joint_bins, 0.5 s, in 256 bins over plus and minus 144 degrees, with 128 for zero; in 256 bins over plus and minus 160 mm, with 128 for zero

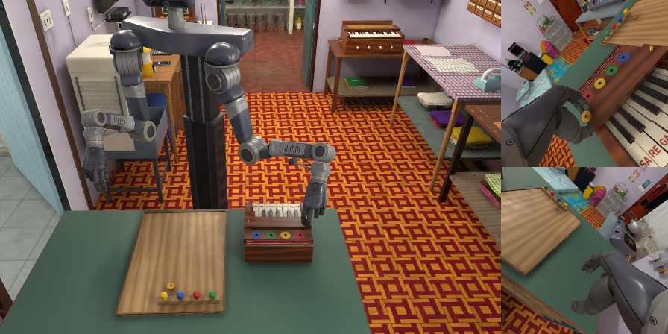R joints -34 10 32 114 12 -89 -26, 440 -118 998, 0 0 -100, 86 50 0, 64, tips 15 7 125, 24 86 125, 6 86 125, -10 40 66, -22 39 59. L joints 79 30 2 73 34 -92 -69, 270 621 938, 0 -2 -100, -99 -11 0, 29, tips 14 -25 124, 24 -69 126, 7 -69 126, -10 -41 60, -22 -40 54. Torso joints 708. Base. Camera 1336 858 1890, -76 -32 -56, -39 92 0

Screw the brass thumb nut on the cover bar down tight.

128 128 128 128 128 128 128 170 128 128 128 128 128 128 128 128 128 128 128 128 128 128 128 117 116 129 144 100 145 182 76 128 128 128 128 128 128 128 128 128 128 129 131 129 129 132 128 128 128 128
